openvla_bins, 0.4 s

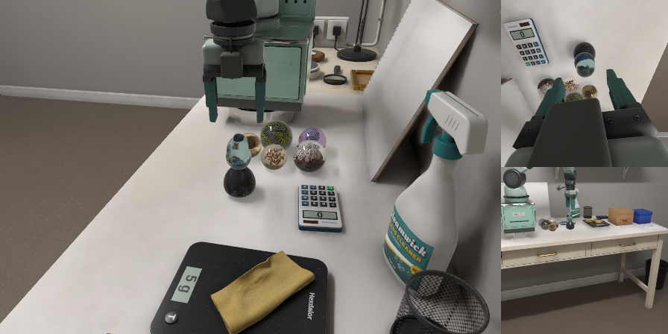R -24 -95 612, 2 84 54, -100 -2 7, 72. Camera 425, -2 -84 -54

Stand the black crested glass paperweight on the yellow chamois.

128 152 143 128 128 128 196
